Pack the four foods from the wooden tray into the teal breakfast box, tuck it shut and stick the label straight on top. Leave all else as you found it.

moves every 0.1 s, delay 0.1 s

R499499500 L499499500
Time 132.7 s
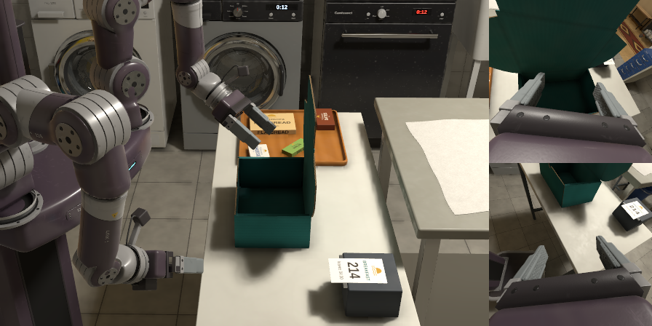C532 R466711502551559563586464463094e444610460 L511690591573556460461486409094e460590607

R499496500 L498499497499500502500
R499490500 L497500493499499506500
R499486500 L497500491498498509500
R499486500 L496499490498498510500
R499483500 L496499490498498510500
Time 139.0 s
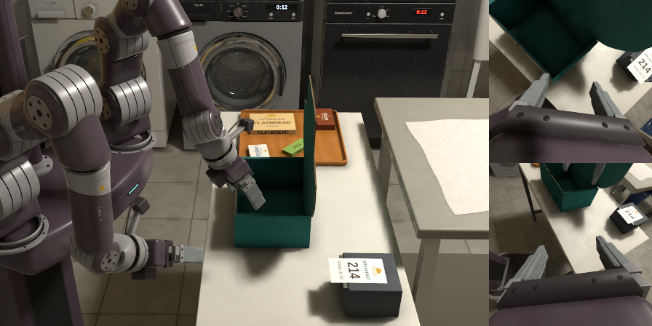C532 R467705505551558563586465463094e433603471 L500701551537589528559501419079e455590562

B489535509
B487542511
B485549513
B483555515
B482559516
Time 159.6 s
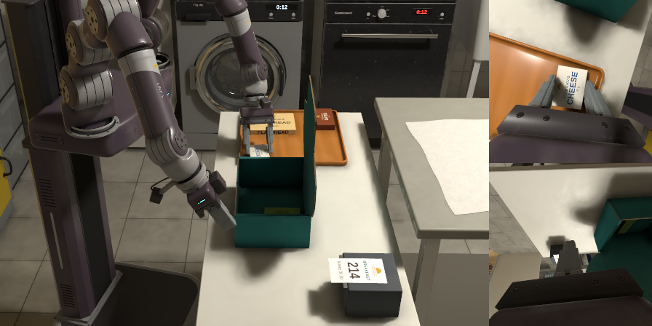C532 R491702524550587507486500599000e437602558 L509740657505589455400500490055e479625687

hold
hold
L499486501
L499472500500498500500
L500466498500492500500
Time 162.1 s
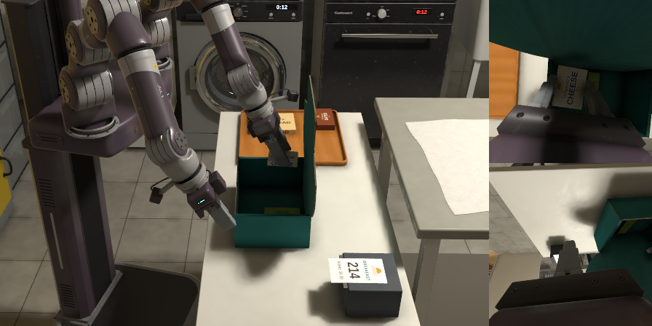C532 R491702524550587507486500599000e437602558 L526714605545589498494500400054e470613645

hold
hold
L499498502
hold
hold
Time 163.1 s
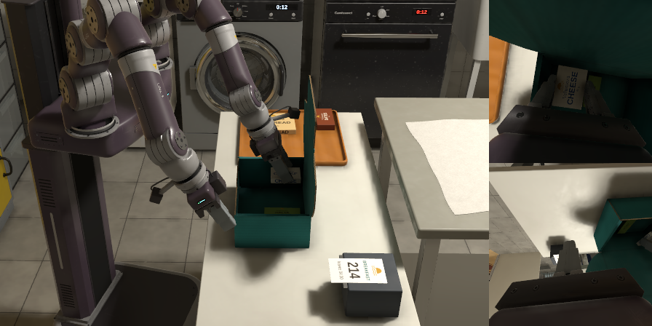C532 R491702524550587507486500599000e437602558 L527728604546589499497500400054e473623640

L499534501
L499526501
L499517501
L499508501
L499502501500500501512
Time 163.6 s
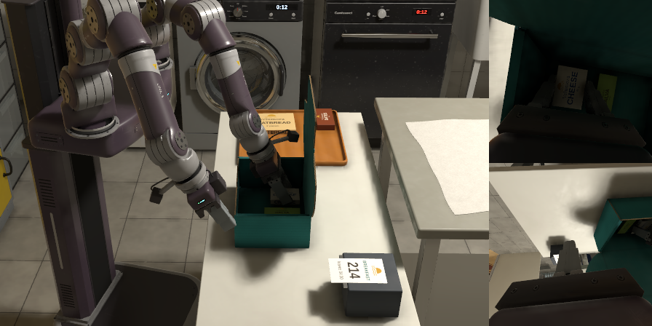C532 R491702524550587507486500599000e437602558 L527741604546589499497500400054e475633637

hold
L499499501
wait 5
L499499502
hold
hold
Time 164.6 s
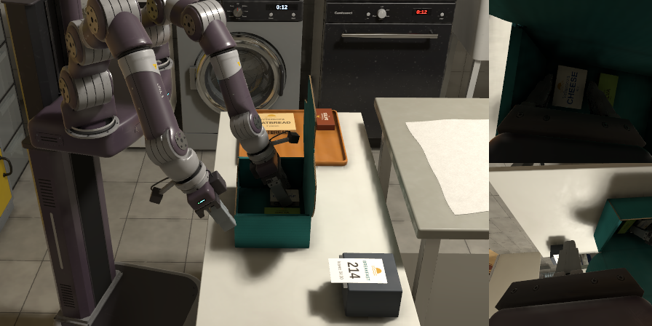C532 R491702524550587507486500599000e437602558 L527741604545589499497500400066e475633637

hold
L500485501
L500469501
L499456502
L498450503500501500500
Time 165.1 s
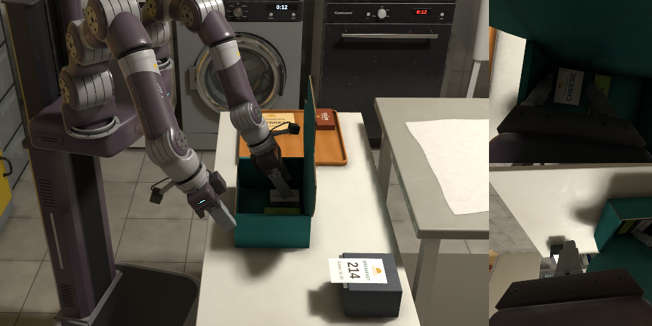C532 R491702524550587507486500599000e437602558 L527730604545589499497500400066e473624640

L498448506500507499500
L498451513500513499500
L497464528500516500500
L496479541500518500503
L495494548500518499500
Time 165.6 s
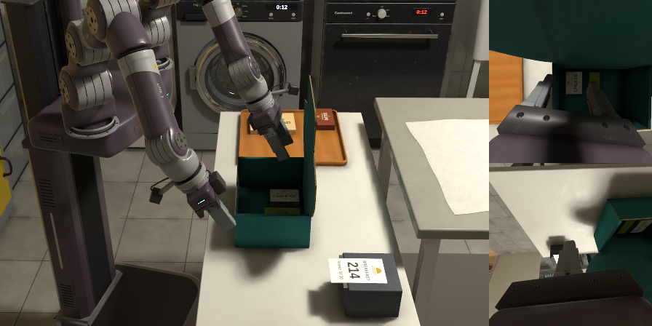C532 R491702524550586507486500599000e437602558 L526709615544589487474499403069e469605655

L496503551500518499500
L499508551500518500500
L503509550500518500500
L509509549501519500500
L513509549501518500500
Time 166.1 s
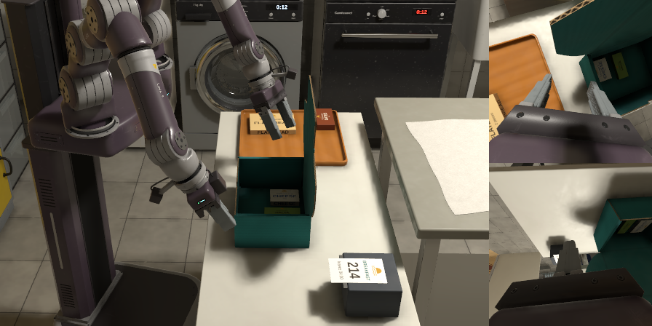C532 R491702524550586507486500599000e437602558 L527712641538588472442499418069e470604675

L518510547500518500500
L521509546500518499500
L521509545500518499500
L522509545500518499500
L522509544500517499500
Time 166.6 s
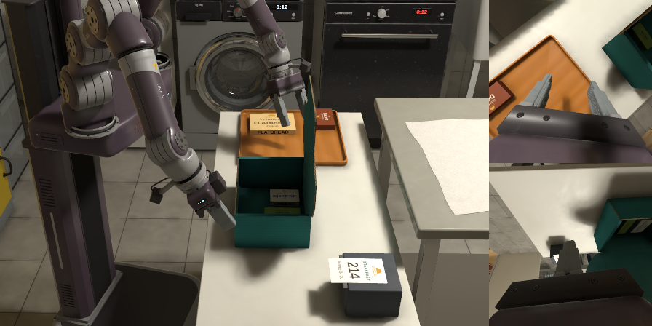C532 R491702524550586507486500599000e437602558 L538718665526588460418499443069e484610691

L521509544501517499500
L521509544501518499500
L522509545500518499500
L521509545500518499500
L521509545500518499500
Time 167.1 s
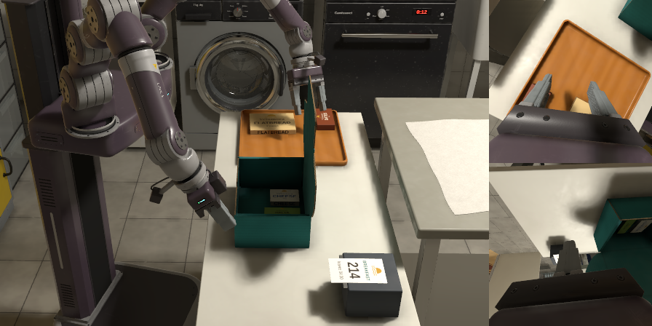C532 R491702524550587507486500599000e437602558 L551723688512587453403499474069e496623707

L521509544500518499500
L521509543500517499500
L518507537501513499500
L514505528501508499500
L507502514500504499500
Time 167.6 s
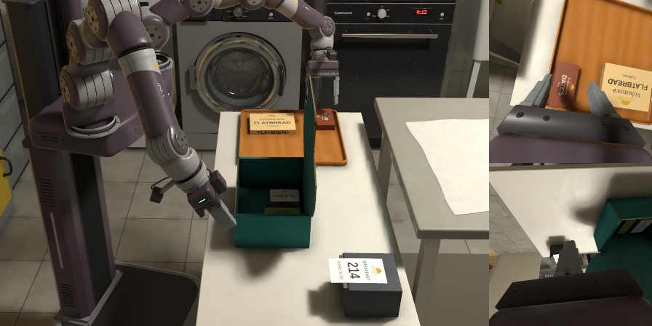C532 R491702524550587507486500599000e436602558 L561727709499587451400500501069e504643718

L502500504
L500499499
hold
hold
hold
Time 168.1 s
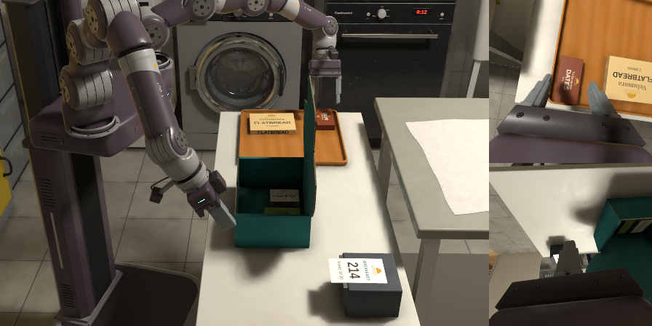C532 R491702524550587507486500599000e436602558 L562728710499587451400500502069e505645719

L499499499
L499499498
hold
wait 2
L499509494
L500519489500499500500
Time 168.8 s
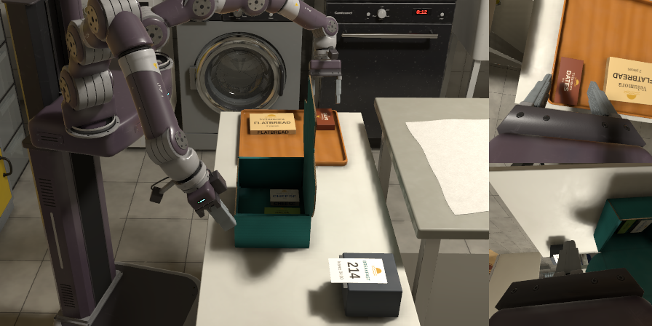C532 R491702524550587507486500599000e436602558 L562728709499587451400500502069e505646718

L500522491
L499518496
L495510499
L492503500
L490499500
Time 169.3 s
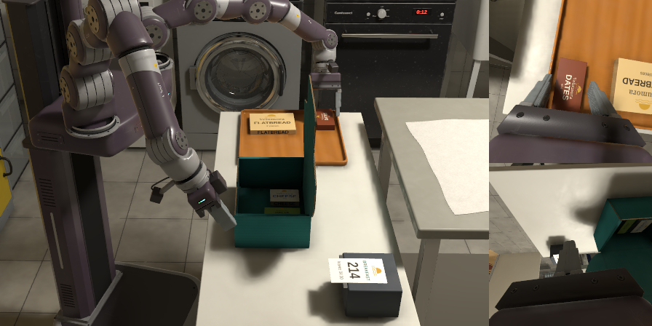C532 R491702524550587507486500599000e436602558 L561737706499587451400500501069e505649717

L489500500
L492499500
hold
hold
hold
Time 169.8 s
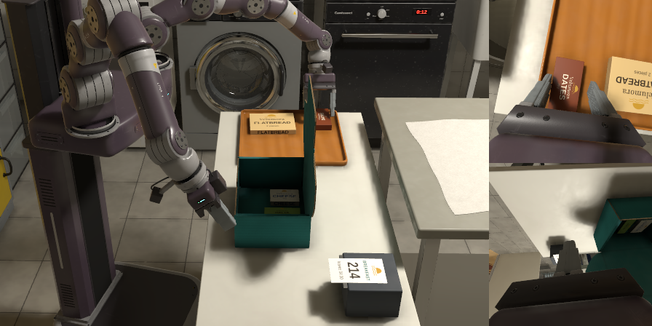C532 R491702524550587507486500599000e436602558 L558737706499587451400500501069e504647718

hold
L499503500
L499507500
L500507500
L500504500
L499502500
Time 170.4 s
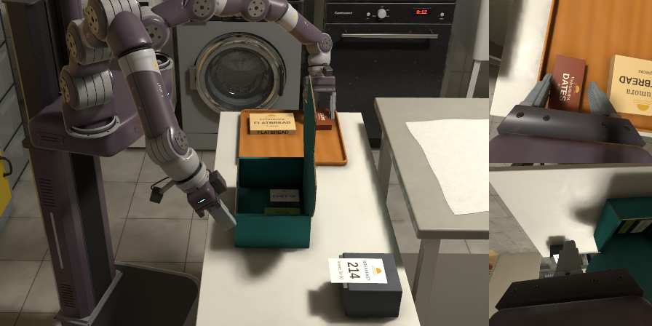C532 R491702524550587507486500599000e436602558 L558740706499587451400500501069e505649718

hold
hold
L499499500501500500497
L499499500501500500496
L499499500500500500497
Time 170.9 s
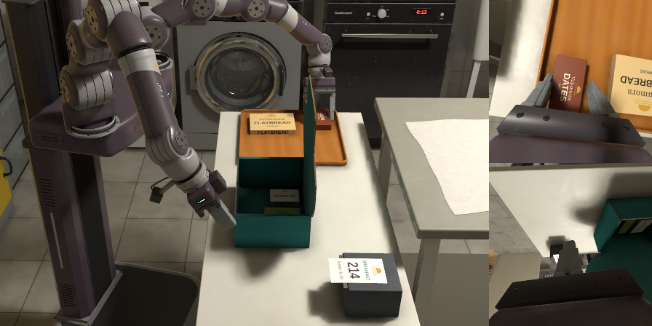C532 R491702524550587507486500599000e436602558 L558741706499588452400500501066e505649718

hold
L499499501500500500497
hold
L499499500500500500497
hold
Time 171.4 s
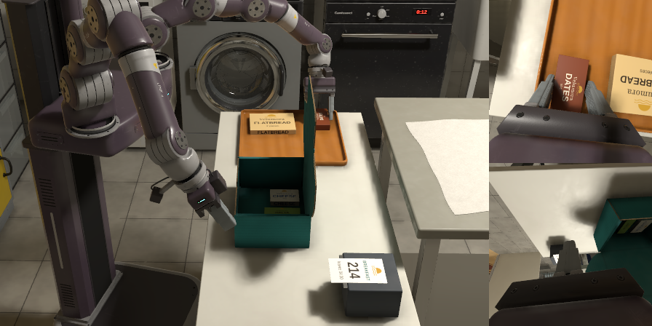C532 R491702524550587507486500599000e436602558 L558741706499587451400500501057e505649718

L499499500500500500497
hold
L499499500500500499497
hold
L499499500500500500500
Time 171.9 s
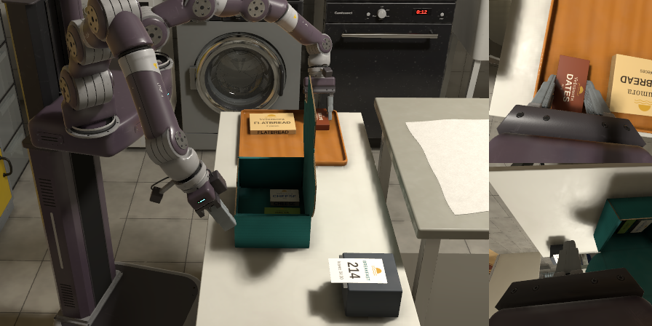C532 R491702524550587507486500599000e436602558 L558740706500587451400500501054e505649718

hold
hold
L499486500
L499473499500499500500
L495463492500494500500
